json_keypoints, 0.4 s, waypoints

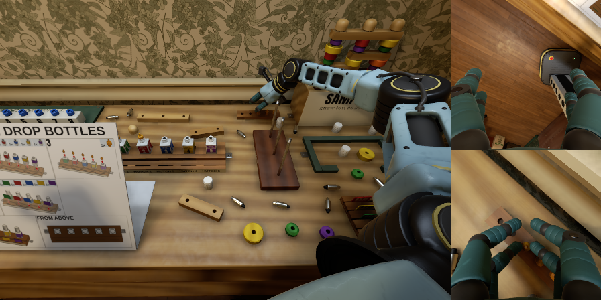R 633 -483 50, 55 15 -82, 26 -97 0, 11, tips 19 -13 131, 19 14 131, -19 13 131, -19 -13 131. L 329 403 242, 0 0 -100, 0 -100 0, 112, tips 19 66 131, 19 -66 131, -19 -66 131, -19 66 131. Base. Head -30 48. Camera 121 -40 518, 58 -34 -74, -51 -86 0
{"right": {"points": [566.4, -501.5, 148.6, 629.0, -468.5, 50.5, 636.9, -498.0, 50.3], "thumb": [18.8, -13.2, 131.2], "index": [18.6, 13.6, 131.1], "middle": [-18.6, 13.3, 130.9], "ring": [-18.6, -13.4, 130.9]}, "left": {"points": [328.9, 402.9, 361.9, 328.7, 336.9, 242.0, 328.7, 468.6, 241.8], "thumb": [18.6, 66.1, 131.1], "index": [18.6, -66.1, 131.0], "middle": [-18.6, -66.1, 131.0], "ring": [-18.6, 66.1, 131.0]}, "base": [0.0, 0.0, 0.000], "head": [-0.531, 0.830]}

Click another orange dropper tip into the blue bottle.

{"right": {"points": [566.0, -501.3, 145.1, 629.5, -472.8, 46.9, 635.0, -492.0, 46.9], "thumb": [18.8, -4.6, 131.2], "index": [18.6, 5.1, 131.1], "middle": [-18.6, 5.1, 130.9], "ring": [-18.6, -5.2, 130.9]}, "left": {"points": [328.8, 403.7, 361.2, 328.7, 337.7, 241.3, 328.7, 469.4, 241.2]}, "base": [0.2, 0.6, 0.001]}
